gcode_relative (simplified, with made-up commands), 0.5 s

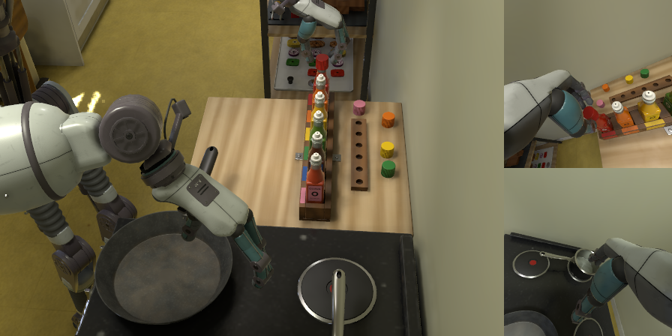R 805 -244 327, 0 0 -100, 100 0 0, 119, tips 21 -14 152, 30 130 154, 6 130 155. L 589 462 191, 1 -2 -100, -79 -61 0, 38, tips 21 -29 153, 34 -87 155, 9 -87 154. Base. Camera 1191 -673 1084, -42 56 -71, 83 55 -5

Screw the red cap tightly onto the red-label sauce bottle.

T2 G91 G1 X1.7 Y-0.6 Z0.6 A0.3 B0.2 C48.2 S37.5
